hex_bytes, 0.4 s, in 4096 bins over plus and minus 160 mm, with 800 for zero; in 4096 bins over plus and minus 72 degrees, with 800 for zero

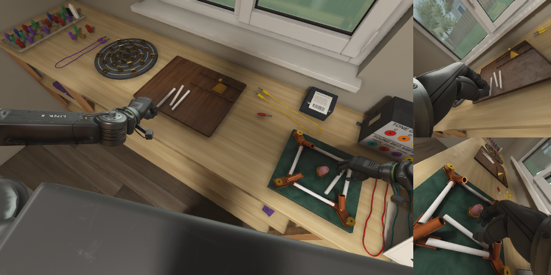R 488 619 201, 0 100 0, -67 0 74, 20, tips 13 23 105, 20 55 106, 5 56 106, -8 33 55, -18 32 50. L -187 501 383, 7 94 33, -20 34 -92, 0, tips 13 -35 105, 20 -42 105, 6 -42 105, -8 -35 51, -18 -34 47. Base. Head 12 60. Camera 695, 0 87 50, 100 0 0

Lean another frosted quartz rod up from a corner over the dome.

803801838800800800C13800800800800800800800800800800800800800800800800800800800800800FFF800800800800800800800800800800800800800800800800800800800800
